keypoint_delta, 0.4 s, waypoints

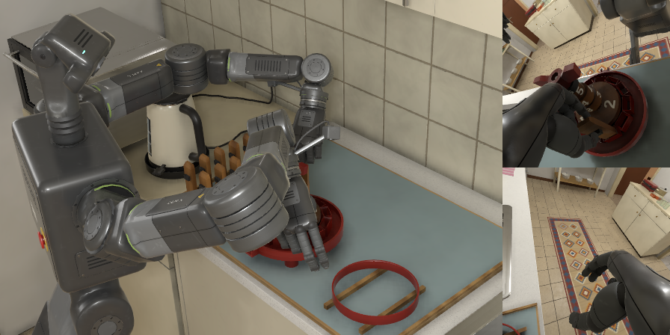R 56 910 1157, 28 96 0, 1 0 -100, 59, tips 15 10 125, 23 84 125, 6 83 126, -10 40 66, -22 39 59. L 46 1026 1614, 0 100 0, 33 0 94, 12, tips 15 -28 125, 15 -66 126, 6 -43 68, -10 -41 60, -22 -40 54. Base. Camera 1186, -4 53 84, 100 7 0

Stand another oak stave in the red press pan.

R500500500t500500500m500500500r500500500l501500500 L490476509501500504496500496t500501500i500500500m500500505r500500504l501502505 B500500500
